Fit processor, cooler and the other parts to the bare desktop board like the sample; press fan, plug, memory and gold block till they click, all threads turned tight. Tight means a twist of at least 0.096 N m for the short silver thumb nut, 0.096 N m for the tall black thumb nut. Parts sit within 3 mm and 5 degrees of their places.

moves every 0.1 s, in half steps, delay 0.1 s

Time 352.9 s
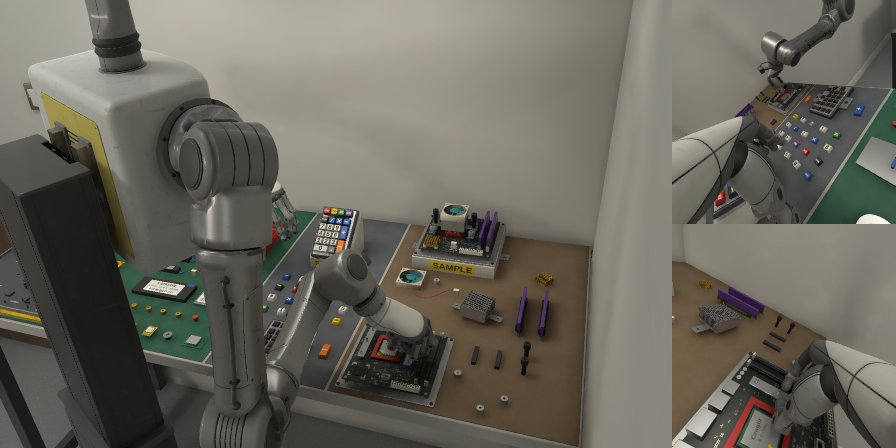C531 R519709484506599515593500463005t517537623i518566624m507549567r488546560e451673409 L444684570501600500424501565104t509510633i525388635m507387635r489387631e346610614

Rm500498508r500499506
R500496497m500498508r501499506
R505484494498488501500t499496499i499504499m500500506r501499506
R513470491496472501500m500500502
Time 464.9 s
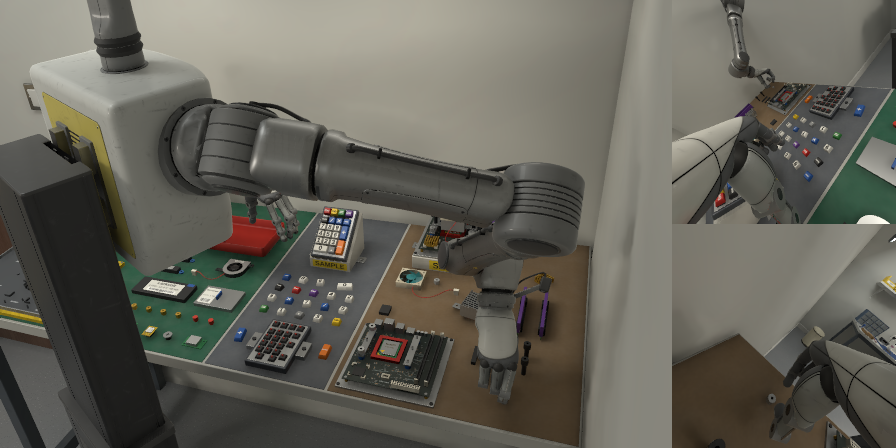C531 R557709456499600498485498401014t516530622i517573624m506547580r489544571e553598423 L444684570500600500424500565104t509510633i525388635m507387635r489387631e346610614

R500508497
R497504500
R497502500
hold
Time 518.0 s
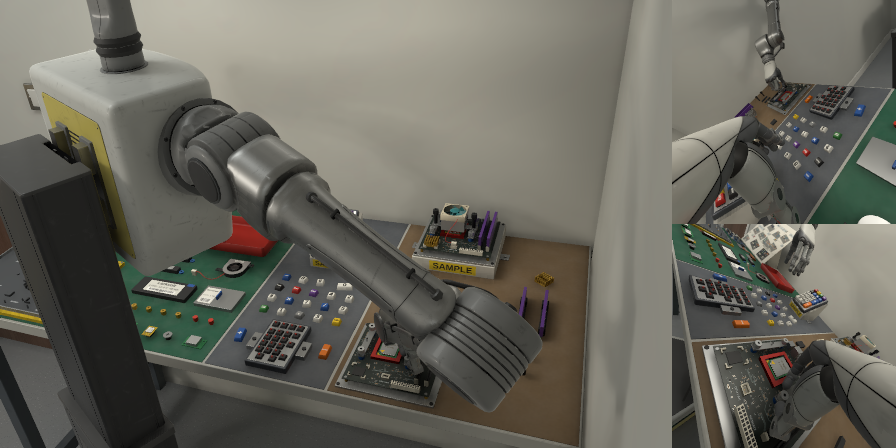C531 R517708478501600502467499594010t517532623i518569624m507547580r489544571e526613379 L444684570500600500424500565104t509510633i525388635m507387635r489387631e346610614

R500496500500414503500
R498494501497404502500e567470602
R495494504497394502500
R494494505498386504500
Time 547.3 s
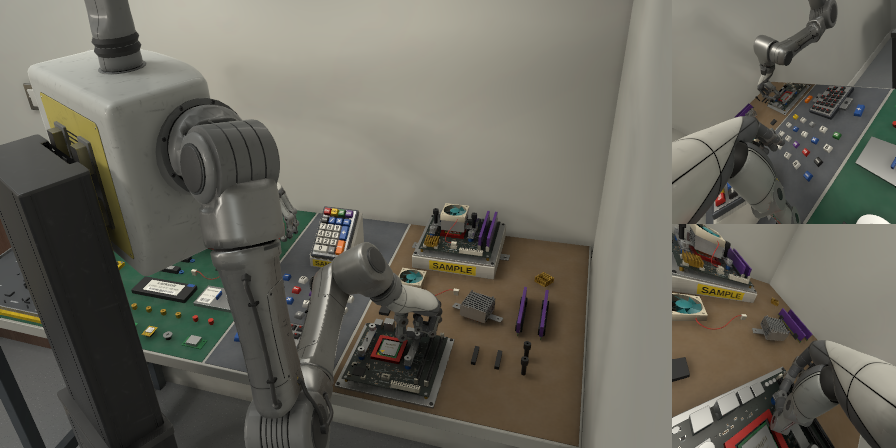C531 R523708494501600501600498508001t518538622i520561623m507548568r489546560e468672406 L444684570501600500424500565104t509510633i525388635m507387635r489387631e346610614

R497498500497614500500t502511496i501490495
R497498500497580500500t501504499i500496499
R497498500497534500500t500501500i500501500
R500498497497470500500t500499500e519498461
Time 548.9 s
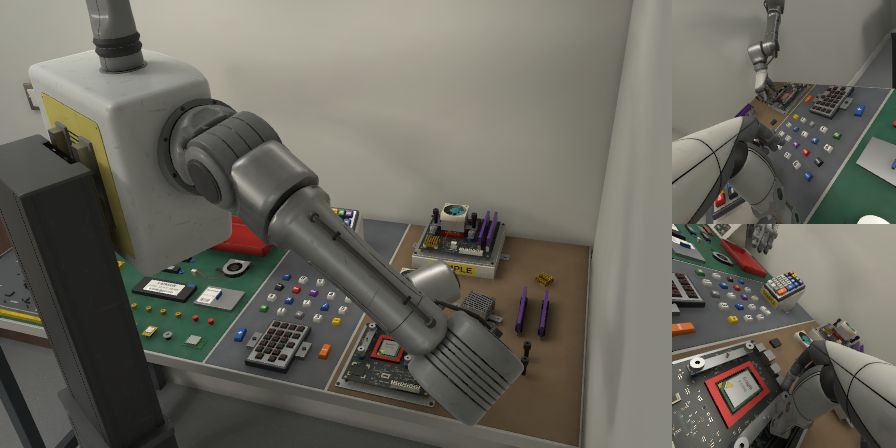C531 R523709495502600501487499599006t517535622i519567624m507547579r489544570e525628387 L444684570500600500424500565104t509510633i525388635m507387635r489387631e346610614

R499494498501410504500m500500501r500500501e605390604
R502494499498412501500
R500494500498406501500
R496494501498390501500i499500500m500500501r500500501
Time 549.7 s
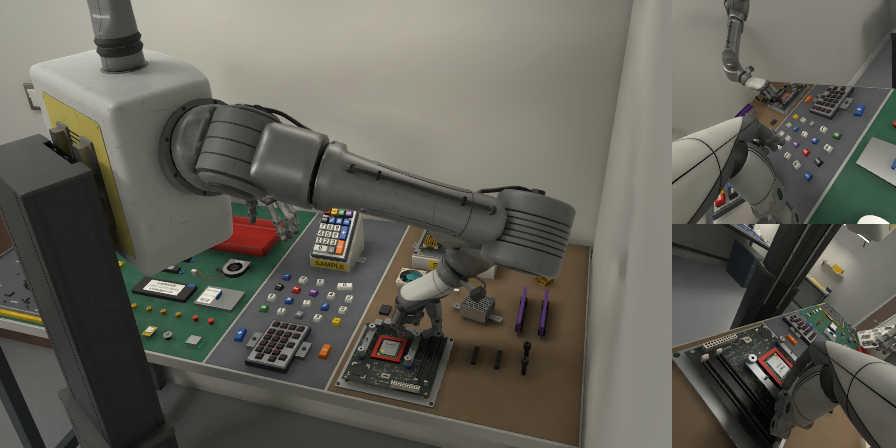C531 R523708494499600501400499498007t517534622i518567624m507547580r489544571e551607425 L444684569500600500424500565104t509510633i525388635m507387635r489387631e346610614

R496498501497374500500
R496496501497376500500
R496496498497376500500e493502596
R498498497498374497500
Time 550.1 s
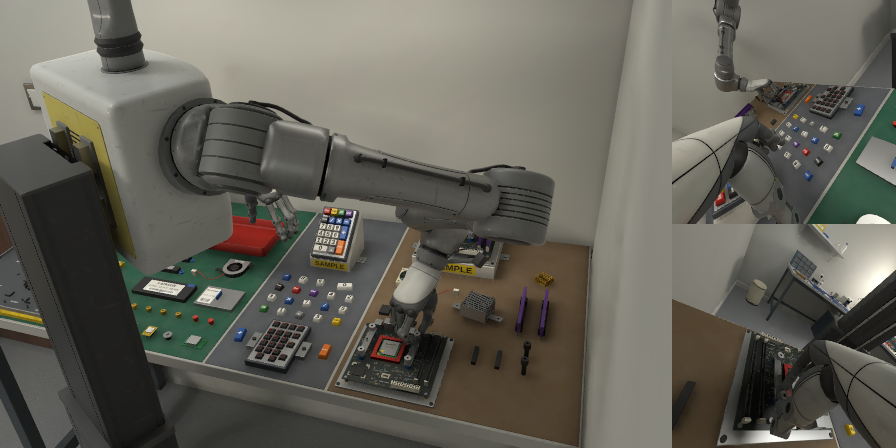C531 R523708495498600499437498422007t517534622i518567624m507547580r489544571e552609445 L444684570500600500424500565104t509510633i525388635m507387635r489387631e346610614

R498498497499374496500e493484582
R498498497499374498500
R499498498499374498500t500503500i500497500
R500500497499376498500t501504500i501495500
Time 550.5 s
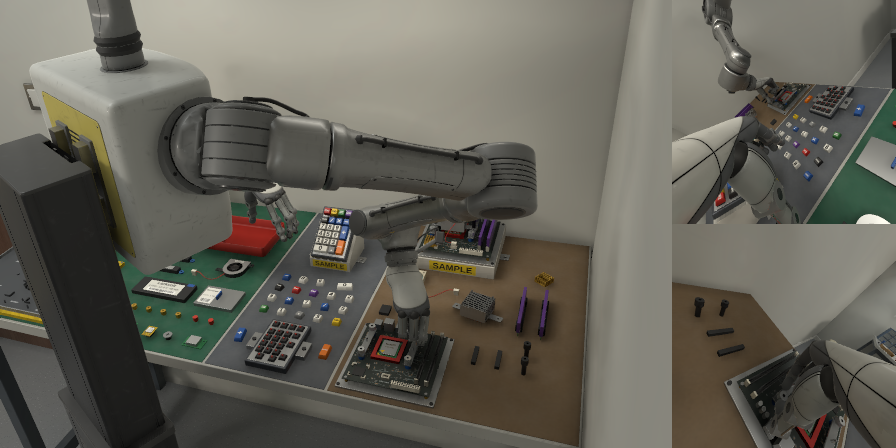C531 R523708494500600498520498402007t517534622i518567624m507547580r489544571e550607460 L444684570500600500424500565104t509510633i525388635m507387635r489387631e346609614

R499498496499398498500t501505500i501495500
R498496497499442498500t500499500i501495500
R498498497t500502499i500498499
Rt501508497i501493496m500500498r500500498
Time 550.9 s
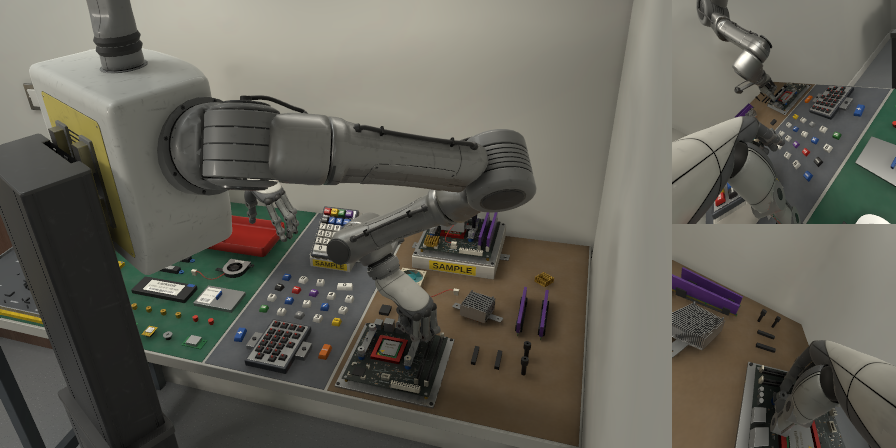C531 R523708494502600498570497429003t517536622i519563625m507547580r489544571e550605465 L444684570501600500424501565104t509510633i525388635m507387635r489387631e346609614

Rt501512496i501490494m500500496r500500497
R499498498502522499500t501507498i501494497r500500497
R500498500502568499500t500506498m500500497r500500497
R500498500500606500500t500507498i501494497m500500497r500500497
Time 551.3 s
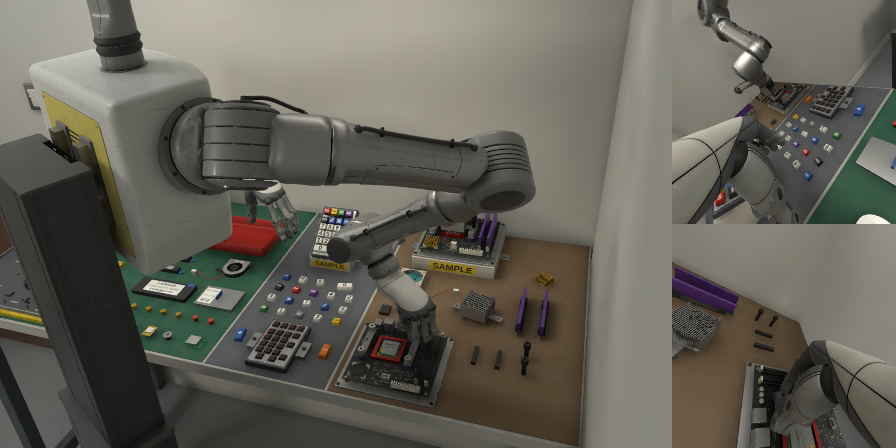C531 R523708494502600498562498422001t518537622i519562623m507547576r489544568e550605465 L444684570501600500424501565104t509510633i525388635m507387635r489387631e346609614

R500498500501622502500t500508497i501492496m500500497r500500497
R500498500501624502500t501510497i502491496m500500497r500500497
R500498500501624502500t501511496i502490495m500500497r500501497e508504450
R499498498501624502500t501512496i502488495m500500497r500501497
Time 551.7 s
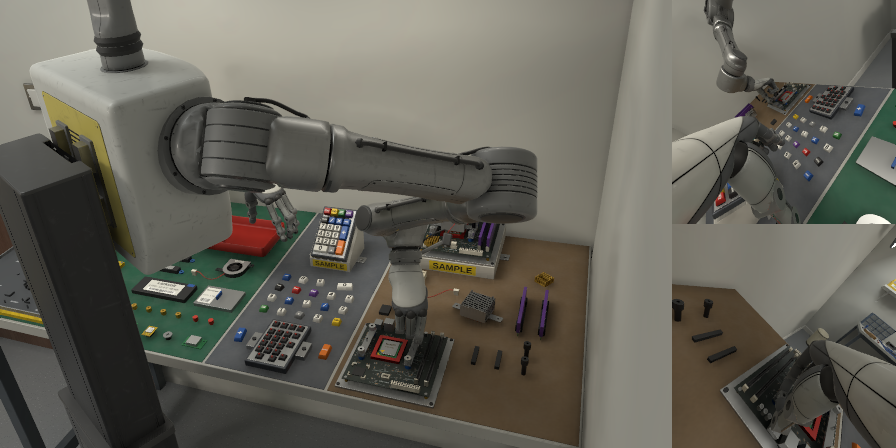C531 R522708494500600498483498401000t518538622i519562623m507547572r489544564e550608459 L444684570501600500424501565104t509510633i525388635m507387635r489387631e346609614

R500498500501624502500t501514495i502487493m500500497r500501497
R502498499501626502500t501514495m500501497r500501498e506500416
R502498499501626502500t501514495r500501499
R502498499501624502500t501514495m500501499r500501499
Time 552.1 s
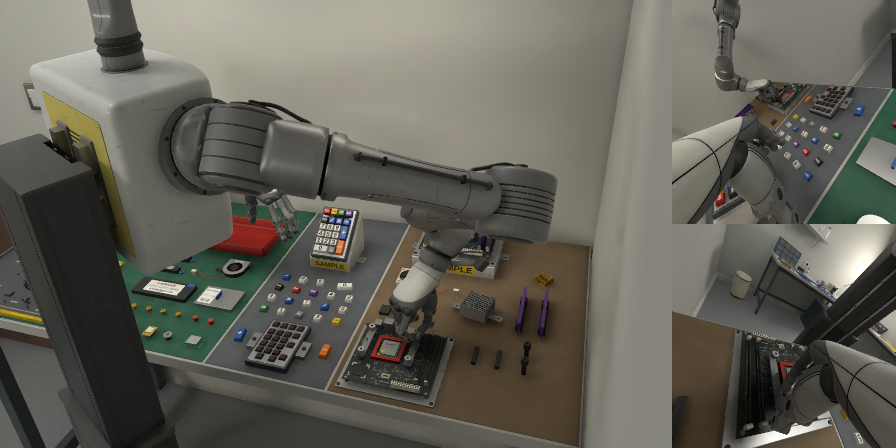C531 R523708495499600499409499459000t518538622i519562623m507548568r489546561e552608439 L444684570501600500424501565104t509510633i525388635m507387635r489387631e346610614

R502498496501624502500t501514495i502488494e493488391
R502498496503624500500t501513495
R502498496503626500500t501513495
R504500495502620499500t501513495
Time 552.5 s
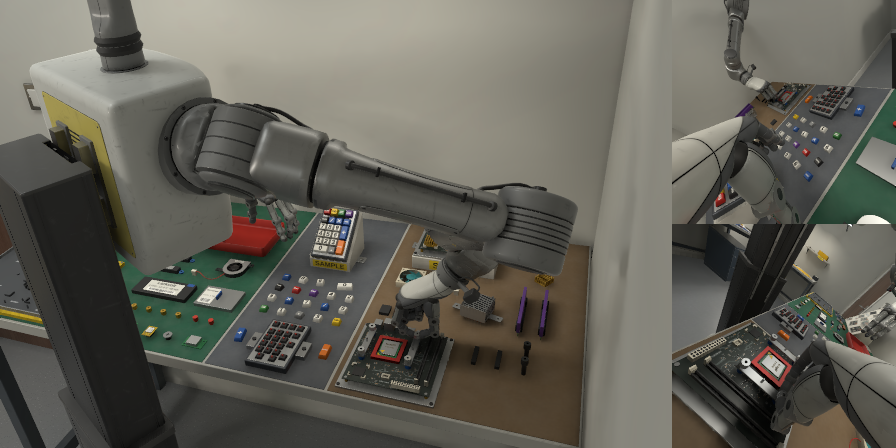C531 R523708495499600500406499534000t518539622i519562623m507548568r489546560e551606423 L444684570501600500424501565104t509510633i525388635m507387635r489387631e346609614

R501498494503604500500t501513495e467508408
R498498497504590499500t501512495e447544400
R496498498504586499500t501512496i503486493
R496498498504588499500t501512495
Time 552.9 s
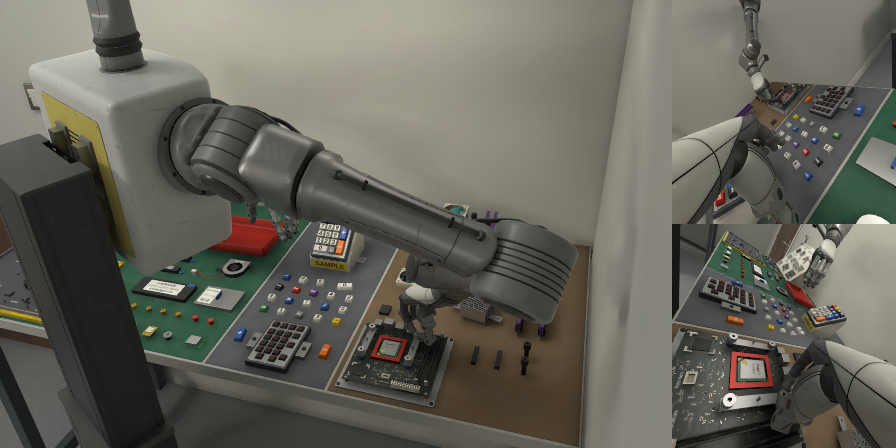C531 R524708495499600500451500587000t518539622i519562623m507548568r489546560e544608404 L444684570501600500424501565104t509510633i525388635m507387635r489387631e346610614

R496498498504592499500t501513495e365636403
R496498498503604498500t501513495
R496498498502616496500t501514495
R498498497502626496500t501514495i501488494
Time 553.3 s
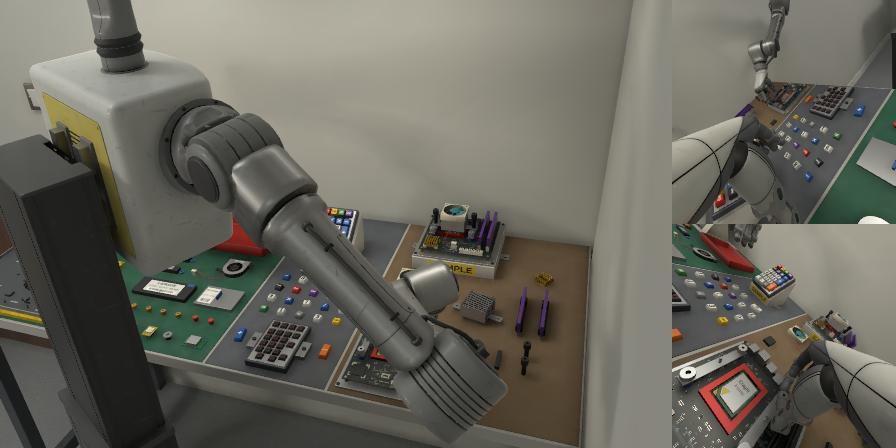C531 R524708495499600501516499599000t518538622i520561623m507548568r489546560e520633385 L444684569500600500424500565104t509510633i525388635m507387635r489387631e346610614

R498498497502628496500t501514495
R498498497499628496500t501514495e313634594
R498498497498626497500t501514495
R498498497498626497500t501514495e362584650
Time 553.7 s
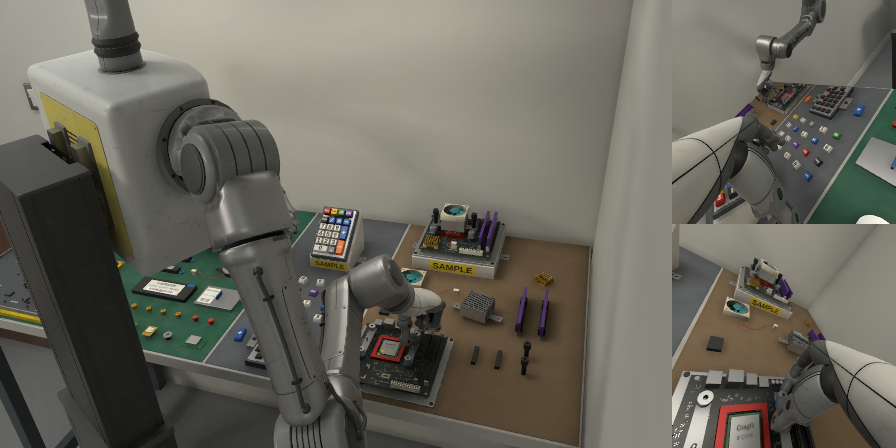C531 R523708494501600502586498551000t518538622i519562623m507548568r489546560e480663393 L443684570501600500424500565104t509510633i525388635m507387635r489387631e346610614

R496500498498626497500t501514494e410560655
R496498498496622498500t501514494e447538652
R497498500497616500500t501512496i502490495
R497498500497584500500t500505499i501496498e470510616
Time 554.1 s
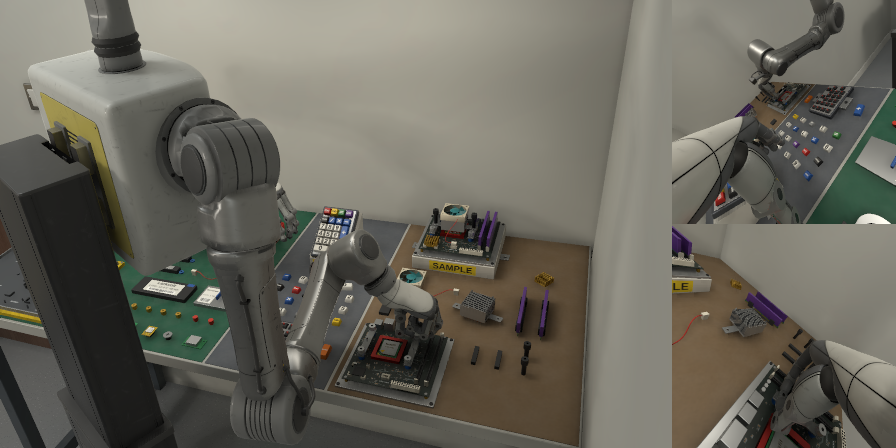C531 R523708494502600500595498468001t518538622i519561623m507548568r489546560e460676421 L444684570501600500424500565104t509510633i525388635m507387635r489387631e346610614

R497498500497540500500t500500501i500501500
R500496497499476498500t500499500
R499496496499422498500t500499500i500500499e536492397
R499498496500390500500t500499499i500500499
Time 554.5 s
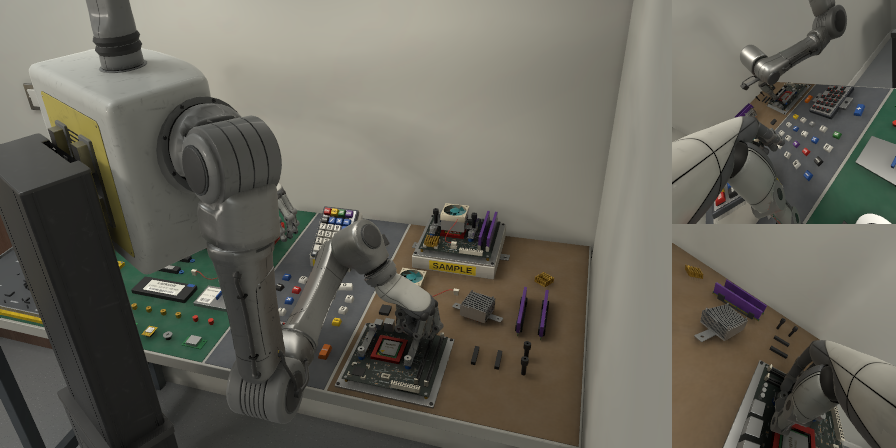C531 R523708494502600499590498457003t517536623i519564624m507548568r489546560e457677433 L444684570501600500424501565104t509510633i525388635m507387635r489387631e346610614

R499498496500380500500t500498499i500502499e584458340
R500498497501378502500t499495500i499505500m500499503r500499503
R500498497501378502500t499496500i499505500m500499506r500499506e626416357
R499498498503378500500t500498500m500500506r500499506
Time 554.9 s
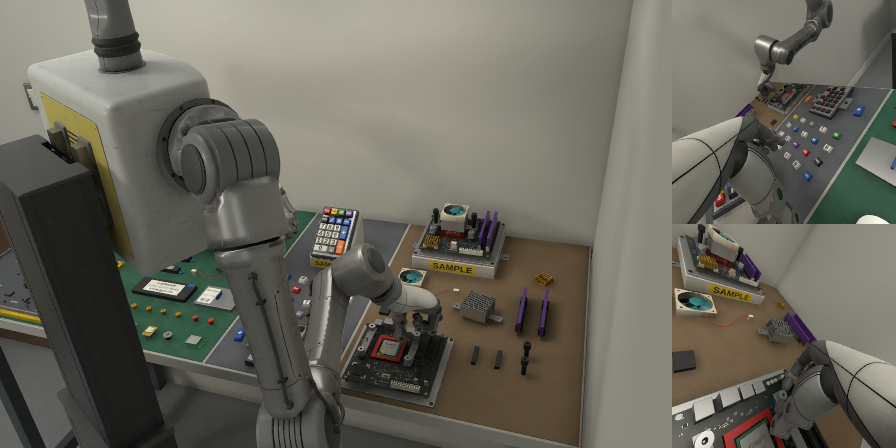C531 R523708494502600499593498537008t517533622i518568623m507548570r489545562e472670403 L444684569501600500424501565104t509510633i525388635m507387635r489387631e346610614

R499496498504378502500i500501500m500500507r500499506e663372401
R500496500502378503500m500500506r500499505
R502496499502380503500r500499504
R503498498502388503500
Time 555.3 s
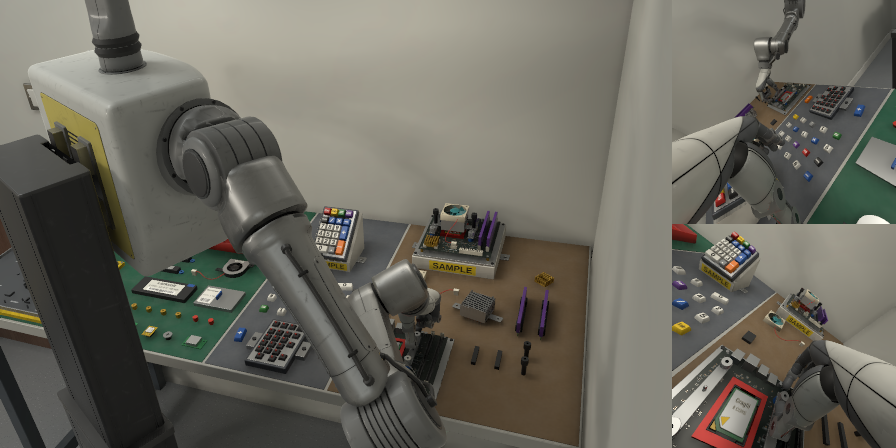C531 R523708495502600501534499594010t517533622i518570623m507547578r489544570e504647384 L444684570501600500424500565104t509510633i525388635m507387635r489387631e346610614

R502498496501396504500m500500501e658348554
R503496498501404504500e630370576
R503496498500408503500e612384596
R502494499501410502500
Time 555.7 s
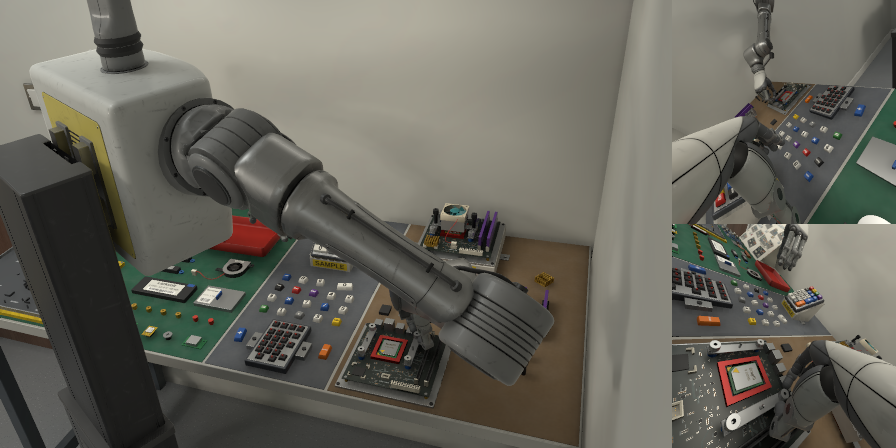C531 R523709494500600502456499590010t517532622i518570623m507547580r489544571e539613397 L444684570500600500424500565104t509510633i525388635m507387635r489387631e346610614

R502494499498406501500e571434611
R497494502500398503500
R492494503498390504500
R492494503498384504500
